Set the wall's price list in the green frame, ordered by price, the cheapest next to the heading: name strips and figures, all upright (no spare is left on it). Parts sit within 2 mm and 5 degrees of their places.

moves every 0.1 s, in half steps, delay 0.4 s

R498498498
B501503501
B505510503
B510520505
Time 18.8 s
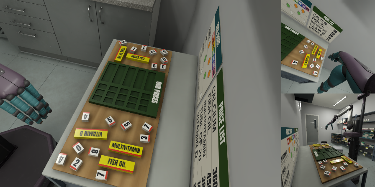C552 R435600316500600500594500465096t515488623i521606624m504606625r487607622l472604602e337500342

B514530507
B518540510
R500500504 B522548512
B526555514
B528560515
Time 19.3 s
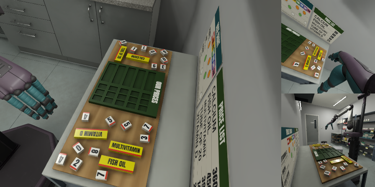C552 R439600320500600500594500466096t515488623i521606624m504606625r487607622l472604602e340500345

B529563516
B529564517
B529564517
B528562516
B527559515
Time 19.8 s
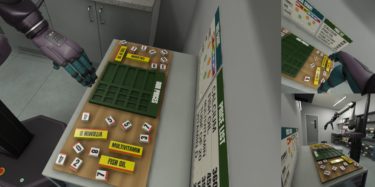C552 R461600348500600500595500470096t515488623i521606624m504606625r487607622l472604602e359500366

B524553514
B521546512
B518538509
B514529507
B509519505
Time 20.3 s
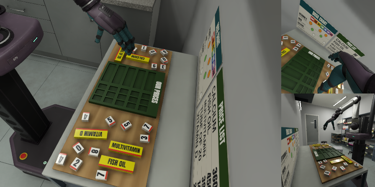C552 R488600384500600500597500476096t515488623i521606624m504606625r487607622l472604602e386500399

hold
hold
hold
hold
hold
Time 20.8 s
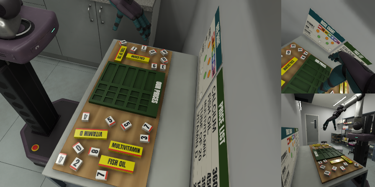C552 R497600399500600500598500478096t515488623i521606624m504606625r487607622l472604602e395500410

R500500502
hold
hold
hold
Rr500499500
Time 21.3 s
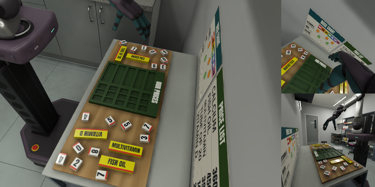C552 R497600398500600500598500478096t515488623i521606624m504606625r487607622l472604602e395500410

Ri501500500m501500500r500482501l500495503
Ri502500500r501452490l503467506
Rm502500500r502437461l507440489
Ri502500500r502455449l507441460
Rr502480459l502468454
Rr501497482l501494468
Rr500499496l501501491
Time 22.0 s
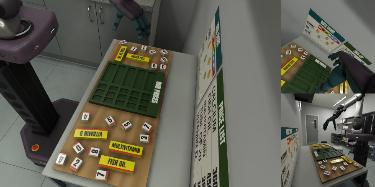C552 R497600398500600500598500478096t515488623i522605624m505606625r488573619l474585609e396500410

Rt500504501i500494501m500495500r500501495l501501496
R499498486500494500500t500512501i500485501m500488500
R499500472500488500500t500511501i500486501m500488500
R501500450500478500500t500513500i500489500m500488500r500500499
R501500434500470500500t500512500i500490500m500488500
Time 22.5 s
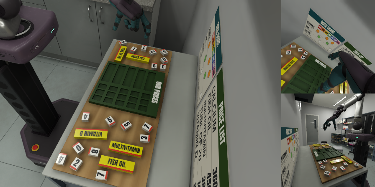C552 R497600398500600500598500478096t515488623i524605624m506606625r490539570l479539562e396500410

R502500420500464500500t500511500i500496500m500489500
R505500402500456500500i500496500m500495500
R506500386500446498500t500502500i500499500
R509498370502438498500t500512499i499493499m500495499r500500498l500500498
R509498360502434498500t500505500i500498500m500497500r500500499l500500499
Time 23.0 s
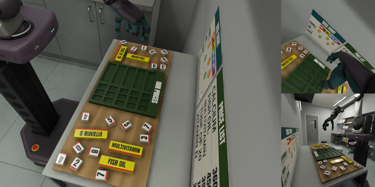C552 R497600389499600500600501493062t515508624i524585626m506586625r490540566l479539560e398500407

R509500352502430498500t501515499i500493500m500491499r500500497l500500498
R508500348500430498500t500494500i500502500m500501500r500500501l500500501
R508502348500430498500i500502500
R506502348500430498500
R506502350500430500500
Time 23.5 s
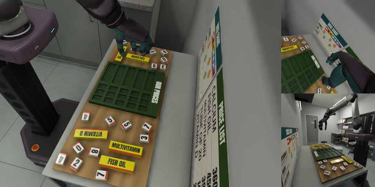C552 R500600364499600500594501533047t515518624i524580625m506580625r490540565l479539558e411505392

R506502350500430500500
R505502360500434500500
R504502374500442500500
R503500402500454500500
R501500432500468500500
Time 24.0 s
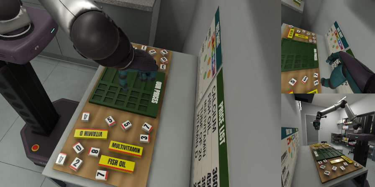C552 R502600333500600500567500575056t515511624i524582625m506582625r490540566l478539559e426521367

R500498462500480500500
R499498484
hold
hold
hold
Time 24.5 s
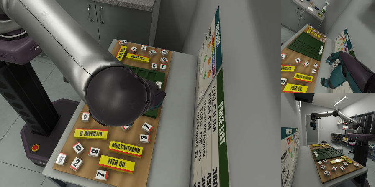C552 R504601313500600501540499592056t515511624i524582625m506582625r490540566l478539559e436546350

hold
hold
hold
R498498506
hold
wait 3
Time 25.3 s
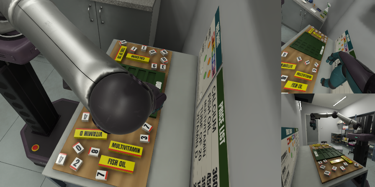C552 R504601312500600500539500592056t515511624i524582625m506582625r490540566l478539559e436548349

R497502514500508500500
R499508528500518500500
R499518554500536500500e475410553
R500528574498548500500
R501536596498562500500
R500544612498576500500
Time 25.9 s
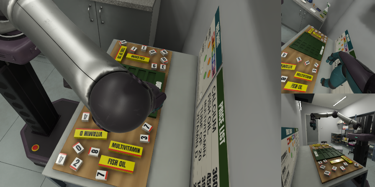C552 R504602314500600501542500591056t515511624i524582625m506582625r490540566l478539559e435544351

R500550626500586500500
R499554634500592500500
R499558638500594500500
R499558638500594500500
R499560638498596500500
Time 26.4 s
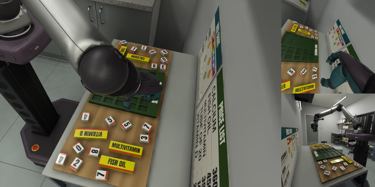C552 R505609332500600500577500564056t515511624i524582625m506582625r490540566l478539559e428522367

R497558638498596500500
R498554626498588500500
R497542602498570500500
R498534578498554500500
R501526564498546500500
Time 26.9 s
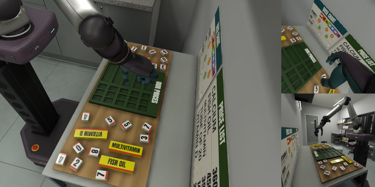C552 R505620358499600501600500510056t515511624i524582625m506582625r490540566l478539559e422511384

R499526560500542500500
R501524560500542500500e536532652
R499524560500540500500e532548668
R501524560498542500500e527568686
R501524560498542500500
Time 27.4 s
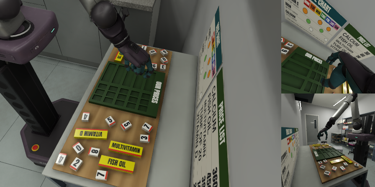C552 R505629378499600501592501461056t515511624i524582625m506582625r490540566l478539559e427510411

R503524566498546498500
R504530582498556498500e487648716
R503536598498566498500e469684713
R504544616498578500500e454712694
R504550626498588500500
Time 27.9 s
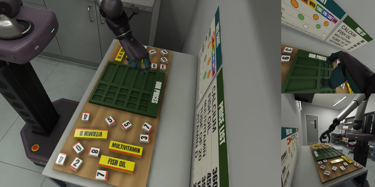C552 R505634389499600501579501439056t515511624i524582625m506582625r490540566l478539559e431519439

R503554632500594500500
R501558634500596500500
R500554622500590500500
R499548608500580500500
R498536582500562502500e522556495
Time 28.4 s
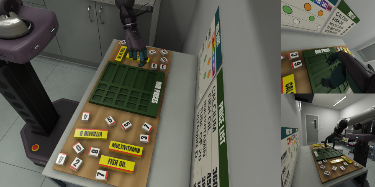C552 R506643414500600500533500406056t515511624i524582625m506582625r490540566l478539559e423562483

R497526558502542502500
R498516532502524502500
hold
hold
R498500500502502500500
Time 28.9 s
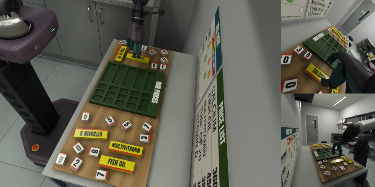C552 R506653435500600499482499402056t515511624i524582625m506582625r490540566l478539559e425580486

R498498498
hold
R498500498
R500504498
R500510498
R500512498
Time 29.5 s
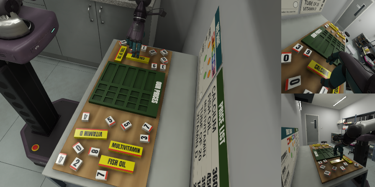C552 R506654437500600500477500403056t515511624i524582625m506582625r490540566l478539559e426581485

R498514498500502498500
R498514498
R498514498
R498514498
R498514500
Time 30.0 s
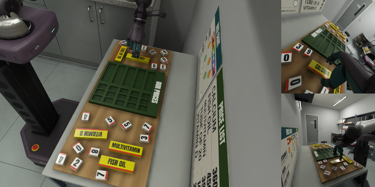C552 R506656436500600500477500403056t515511624i524582625m506582625r490540566l478539559e427582485

R498514500
R498514500
R498512498
R498512498
R498510498
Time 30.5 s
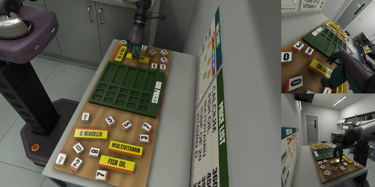C552 R506658436500600500476500403056t515511624i524582625m506582625r490540566l478539559e427583485

R498508500
R498506500
R496506498
R496506498
R496506498
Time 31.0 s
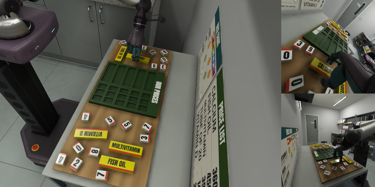C552 R506661437500600500476500403056t515511624i524582625m506582625r490540566l478539559e427585485

R498506498
R498506498
R498506498
R498506500
R498506500
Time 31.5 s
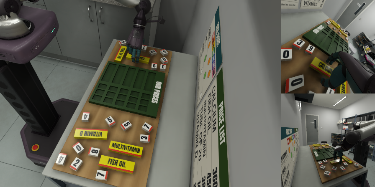C552 R506663437500600500476500403056t515511624i524582625m506582625r490540566l478539559e427585485

R498506500
R498506498
R498498498
hold
Rm501501501
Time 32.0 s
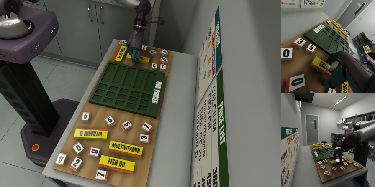C552 R506664437500600500476500403056t515511624i523582625m506582625r490540566l478539559e428586485

Rm500501501
hold
Rm500501500
hold
hold
R496502500
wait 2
R498494498
R498488498t500507501i500494500m500495501
R498488498502500500500t500513500i500488500m500488500
Ri500488500m500488500
Rt500511500i500488500m500488500
Rt500504500i500494500m500495500
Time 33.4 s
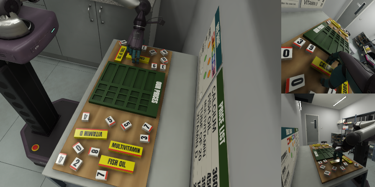C552 R506664437500600500476500403056t515511624i524582625m506582625r490540566l478539559e428586485

Rt500501499i500498499m500499499
Rt501509498i499496499m500496498r500500498l501500498
Rt501518496i499493498m500493497r500500497
R498496498t502520495i499491498m500492497l501500497
R496486498t502520495i499489497m499490497r500500497
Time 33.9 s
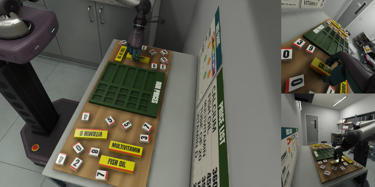C552 R506663436500600500476500403033t515522625i524569626m506570626r490540566l478539559e428585485

R496472498500498500500i499488497m499489497r500500497l500500498
R496452494500492500500l500500498
R495438486500480500500r500500497l500500498
R490444469500462500500
R484460453500442500500t501520495r500501497l500501498e457462518
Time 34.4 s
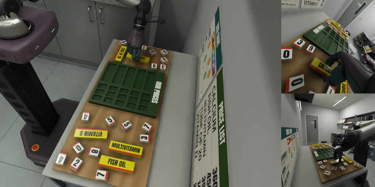C552 R506662436500600500476500403031t515523624i524569625m506569625r490540563l479539556e427584485

R479480441500426500500
R477490433500414500500
R476496429498410500500r500501498l500501498
R476498427498408500500
R476500429498410500500
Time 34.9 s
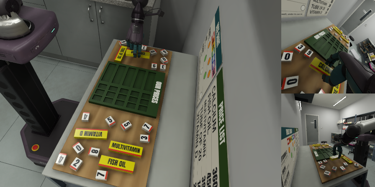C552 R505653433500600501494501400031t516523624i524569625m506569625r490540559l479540554e423577487

R477500431500414500500r499501499
R477500437500422498500
R481498443498432498500
R484494451498438498500e568360267
R486494455498438498500e551402274
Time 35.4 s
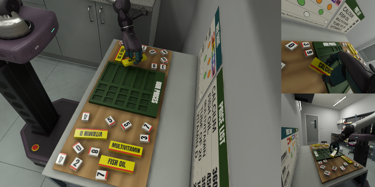C552 R501652419498600501553502415031t515523624i524569625m506569625r490542557l478541551e420558483

R488498457500438496500e541434282
R490502461502444496500e529462313
R492508470504456498500e523484357
R493512480502472498500e517498409
R495514490502486500500e515506451
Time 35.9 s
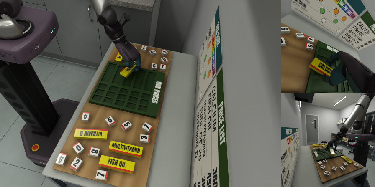C552 R497653406498600499589501454031t515523624i524569625m506569625r490542556l478541551e438522434

R496512496e511508477
Re506506490
hold
hold
hold
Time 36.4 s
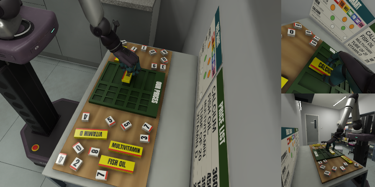C552 R497655401499600499597500478031t515523624i524569625m506569625r490542556l478541551e442521415

hold
hold
R496498494
hold
hold
R498498498
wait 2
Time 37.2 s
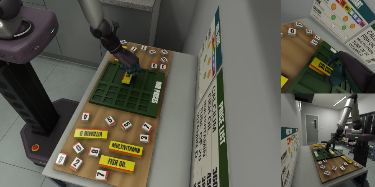C552 R496656401499600499597501478031t515523624i524569625m506569625r490542556l478541551e442521414

R502504498502498498500
R504508496
R504514494
R502514496502500500500
R498514498
R496512500
R496510500
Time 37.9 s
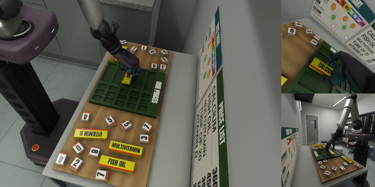C552 R497657401500600500598500478031t515523624i524569625m506569625r490542556l478541551e443522412

R498506498
R498504498
hold
hold
hold
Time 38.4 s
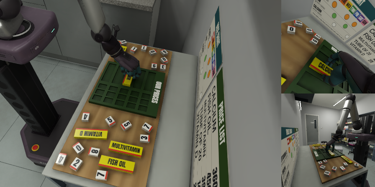C552 R497660401499600501598501478031t515523624i524569625m506569625r490542556l478541551e446524411

hold
Rt502515496i499492498m500493497
Rt500505499i499497499m500497499
Rt500499500i500501500m500501500
Rt500497500i500503500m500503500
Rt500496500i500505500m500505500
Ri500504500
Ri500503500m500504500r500500501l500500501
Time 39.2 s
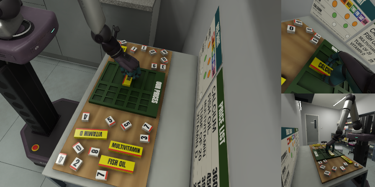C552 R497660400499600501598501478032t515522624i524569625m506569625r490542556l478541551e446524411

Rt499500500m500502500r500500503
R498498498t500501500i500501500r500499504l501498505
R498492498r500498507l500499503
R498484498r500499505l501497504
R496474498l501498503
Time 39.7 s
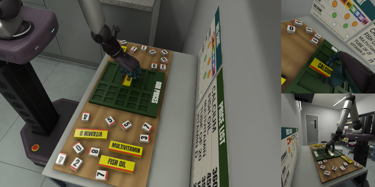C552 R497660400499600501598501478041t515518624i524574625m506574625r490542556l478541551e446524411

R498466500t500501500i500499500m500499500r500500503l501499504
R510468508500494500500t500506499i499497499m500497499r500500502
R525474519500486500500t500501500i500499500m500499500r500500502l500501502
R556484541500474500500t500508499i500496500m500496499r500500499l500501500
R583490562500462500500t500499500i500501500m500501500r500500501l500501500
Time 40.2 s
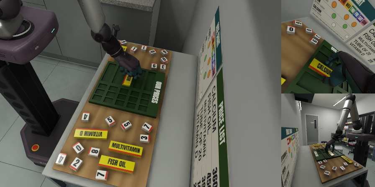C552 R497658400499600501598501478041t515519624i524575625m506575625r490541563l479538557e444523411

R608494582500450498500i500500501m500500501
R621496594500442498500i500501500m500501501r500500501
R629498599500438498500
R629498599500438498500
R620502588500444498500
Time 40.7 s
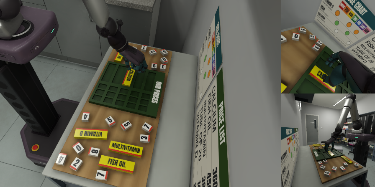C552 R507654408499600500600501493034t515524624i524572625m506572625r490540566l478539559e444522409

R604506575500452498500
R577512554502466498500
R552516537502476498500
R527514519
hold
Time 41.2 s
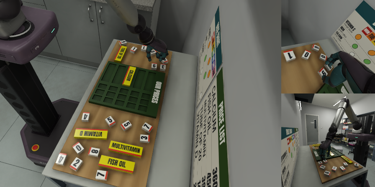C552 R530654426499600499595501531037t515521624i524572625m506573626r490540566l478540559e453533398

R502502502500498498500
hold
hold
hold
R498516498
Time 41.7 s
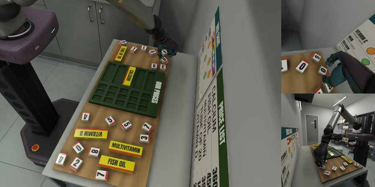C552 R541657434499600500588501547037t515521624i524572625m506573626r490540566l478540559e460545391

R498530498
R498536498
R498530498t500505500i500495500m500493499
Rt500511500i500489500m500487499
Ri500489500m500489500
Rt500501500i500499500m500499500
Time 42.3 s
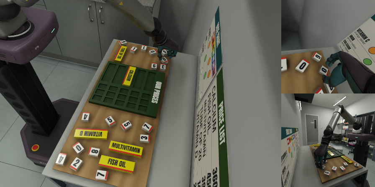C552 R541660434500600499588500547037t515521624i524572625m506573626r490540566l478540559e460546391

Rt501508498i499499499m500498498r500500498l501500499
Rt501515495i499495497m499495496r500500497l501500497
Rt502518494i499492497m499492496
R496488498t501518495i499490498m499491497r500500497
R496472498i499490498r500500497l500500498
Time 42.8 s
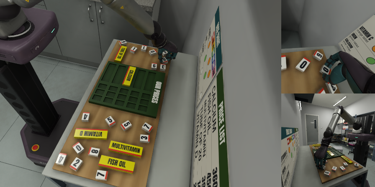C552 R541663434500600499588500547024t515527624i524566625m506565625r490540566l479540559e462549391

R490450492500508500500l500500498
R479438481500518500500m500491497r500500497l500501498
R460444462500536500500
R439462443500554500500r500501497l501501498
R424480424500572500500
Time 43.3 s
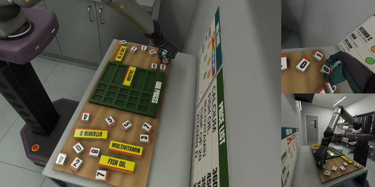C552 R541661434500600499588500547021t515529624i524565625m506565625r490540562l479540556e461548391

R416490414500584500500r500501497l500501498
R413492407500590500500
R411494403498590500500
R411494403498590500500r500501499l500500499
R409494403498590500500
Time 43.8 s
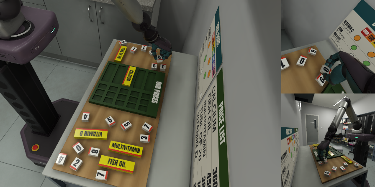C552 R529653423499600500599501511021t515529624i524565625m506564625r490541558l479541553e451530410

R409496405498592500500
R409496405498592500500
R409498407496590500500
R409496407496590500500
R407498407498590500500
